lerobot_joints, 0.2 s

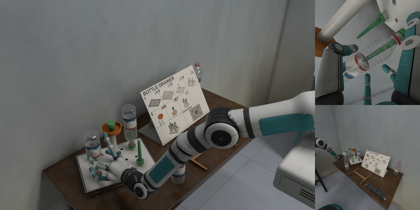R joints -30 102 46 27 -62 -103, 819 325 152, 99 11 2, -11 99 2, 85, tips 0 -50 146, 112 -36 129, 30 41 147, -30 41 147, -112 -36 130. Torso joints 964. Base. Camera 11 790 997, 59 -60 -54, -72 -69 -2
{"j1.pos": -30.2, "j2.pos": 101.9, "j3.pos": 45.5, "j4.pos": 27.5, "j5.pos": -61.6, "j6.pos": -103.4, "grip.pos": 53, "thumb_x.pos": 0.0, "thumb_y.pos": -50.2, "thumb_z.pos": 146.4, "index_x.pos": 112.5, "index_y.pos": -36.3, "index_z.pos": 129.3, "middle_x.pos": 29.6, "middle_y.pos": 40.6, "middle_z.pos": 147.0, "ring_x.pos": -29.8, "ring_y.pos": 40.7, "ring_z.pos": 146.7, "little_x.pos": -111.6, "little_y.pos": -36.1, "little_z.pos": 130.4, "t1.pos": 964.0, "forward.pos": 0.0, "left.pos": 0.0, "turn_left.pos": 0.0}

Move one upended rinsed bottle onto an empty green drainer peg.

{"j1.pos": -31.4, "j2.pos": 96.7, "j3.pos": 56.5, "j4.pos": 27.5, "j5.pos": -67.0, "j6.pos": -101.0, "grip.pos": 54, "thumb_x.pos": 0.0, "thumb_y.pos": -50.7, "thumb_z.pos": 146.4, "index_x.pos": 112.2, "index_y.pos": -36.1, "index_z.pos": 129.6, "middle_x.pos": 29.7, "middle_y.pos": 40.6, "middle_z.pos": 147.0, "ring_x.pos": -30.4, "ring_y.pos": 41.3, "ring_z.pos": 146.7, "little_x.pos": -113.8, "little_y.pos": -36.8, "little_z.pos": 128.0, "t1.pos": 964.0, "forward.pos": 0.0, "left.pos": 0.0, "turn_left.pos": 0.0}
